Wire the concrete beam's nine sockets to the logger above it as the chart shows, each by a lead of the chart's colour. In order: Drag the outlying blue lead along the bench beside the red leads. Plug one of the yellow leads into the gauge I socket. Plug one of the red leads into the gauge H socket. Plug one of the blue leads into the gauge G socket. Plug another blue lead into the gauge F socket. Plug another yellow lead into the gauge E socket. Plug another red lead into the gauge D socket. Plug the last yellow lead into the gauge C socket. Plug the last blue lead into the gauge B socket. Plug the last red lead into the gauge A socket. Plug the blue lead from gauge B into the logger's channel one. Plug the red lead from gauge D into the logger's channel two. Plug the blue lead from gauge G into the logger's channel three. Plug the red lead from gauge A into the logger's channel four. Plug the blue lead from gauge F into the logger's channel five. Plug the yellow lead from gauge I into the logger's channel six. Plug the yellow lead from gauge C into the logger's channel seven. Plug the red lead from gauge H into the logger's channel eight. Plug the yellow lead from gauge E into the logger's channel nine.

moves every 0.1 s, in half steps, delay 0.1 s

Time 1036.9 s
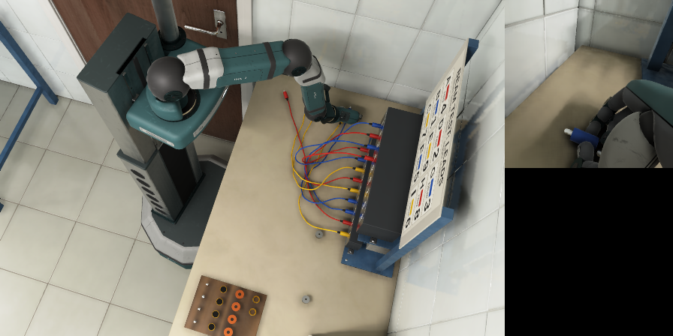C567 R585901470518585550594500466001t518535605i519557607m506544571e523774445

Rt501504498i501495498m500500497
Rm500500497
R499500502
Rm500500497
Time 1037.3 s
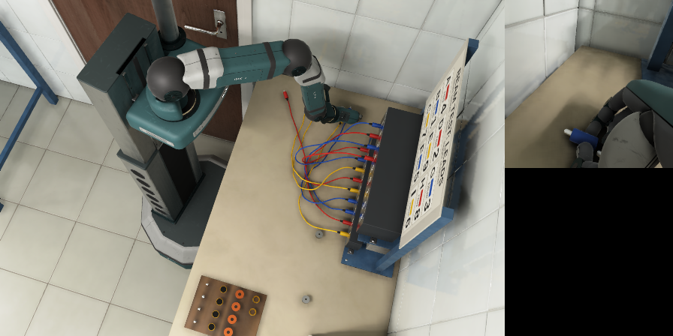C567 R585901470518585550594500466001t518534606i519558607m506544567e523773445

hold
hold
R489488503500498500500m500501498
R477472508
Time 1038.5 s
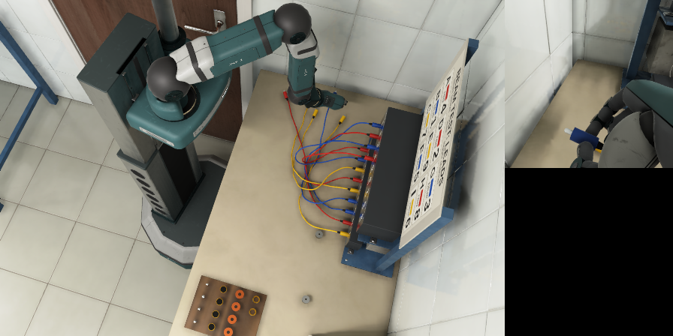C567 R565870471514582556591512460001t518535605i519557607m506545563e518738447

R457402443518538524500
R467414431518542524500t502515492i501484491
R478430421517546521500i503485492
R488446414515546521500
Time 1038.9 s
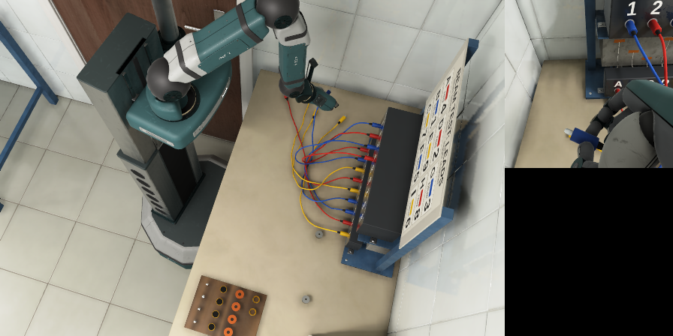C567 R556849459518576562573532440001t518535605i519557607m506545563e508715438

R495460410514546518500
R502470407514548516500
R509480405514550516500
R513486400512550516500
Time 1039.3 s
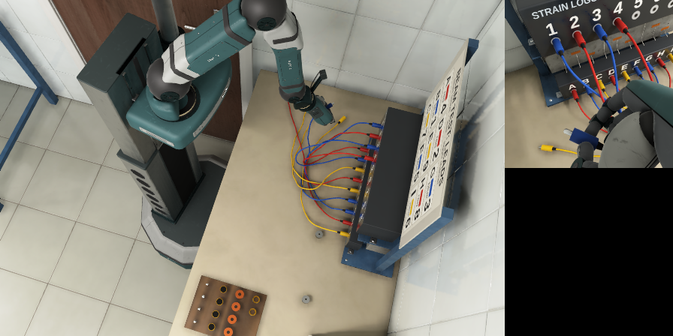C567 R555839441530572563544548424001t518535605i519557607m506545563e501704428

R518492397513550514500
R521496394513550514500
R526498389511548511500
R530502388511546511500
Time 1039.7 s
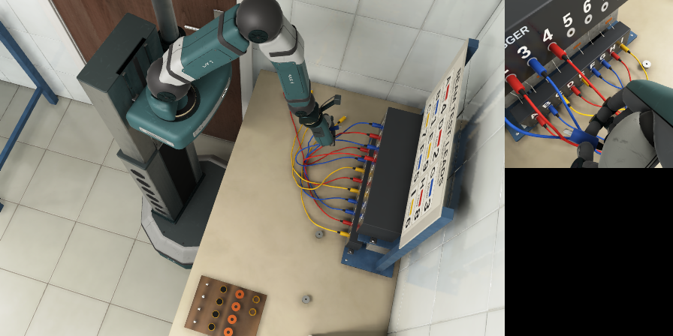C567 R558837420545570556509559420001t518535606i519557607m506545563e499702418

R538510396510542509500
R545518411507534506500
R549524434503520503500
R546526459501510502500
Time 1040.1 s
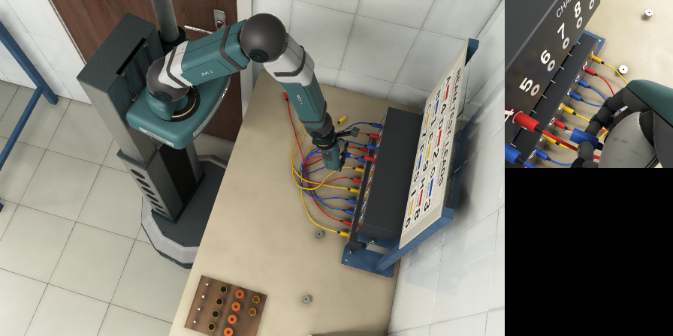C567 R567839400556569546482564426001t518535606i519557607m506545563e502706408

R537522477
R526516486t502514493i502486492
R513510491t502512494i502488493
R503504497t502508497i501491496m500501499
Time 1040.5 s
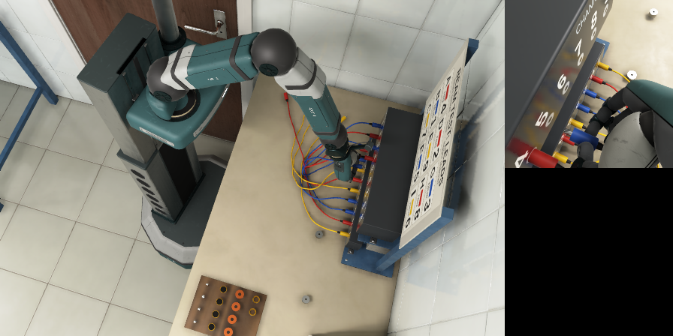C567 R575844394557569544478565427001t518535606i519557607m506545563e507713405

Rt502506497i500493496
hold
hold
hold
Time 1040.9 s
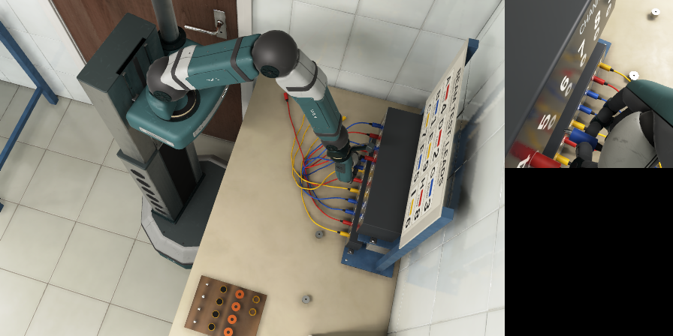C567 R576844394557569544478565427002t519534606i518557608m506546562e507714405

hold
R505498495499498502500
R510498492
R512500493499498502500
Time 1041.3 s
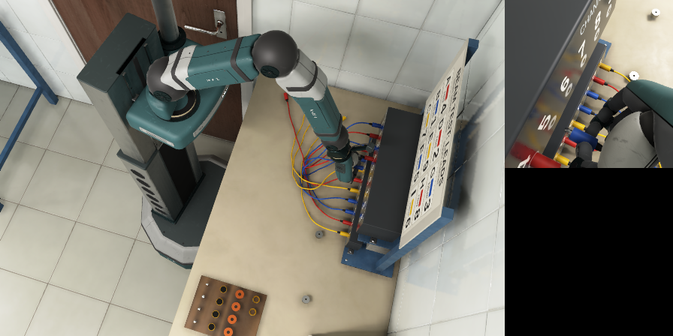C567 R576844393556570544478565427002t519534606i518557608m506546562e507714405

R509500496
R511500497
R509500496
R509500496
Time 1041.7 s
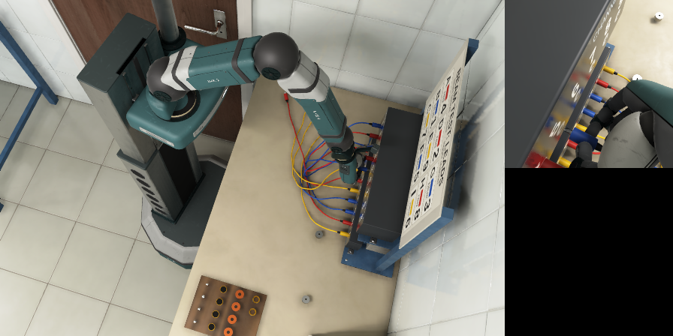C567 R579844392555570545478564427002t519534606i518557608m506546562e508715404

R511498497
R513498497t501508497i502492496m500499501
R513498497t501509496i502490495
R511498497t502511495i503489494
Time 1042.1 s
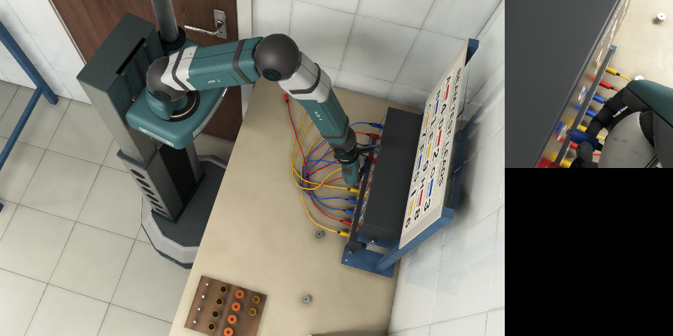C567 R580844392555570545478564427002t518534606i518557607m506545562e509716404

Rt502513494i502487492
Rt502514493i501485490
Rt503515492i499482487
hold
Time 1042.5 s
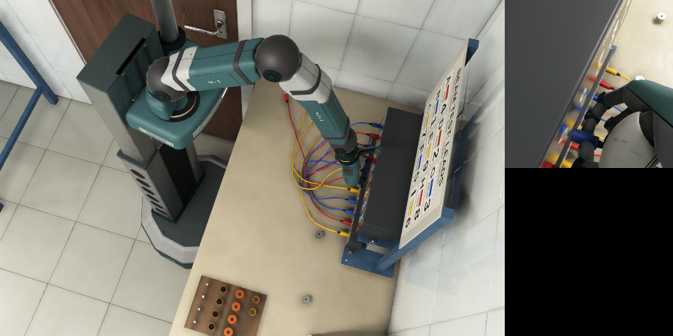C567 R581844391555570545478564427001t517535605i522558608m506545563e509716404

Ri503483489
Ri504484490
R508498500
R513498499
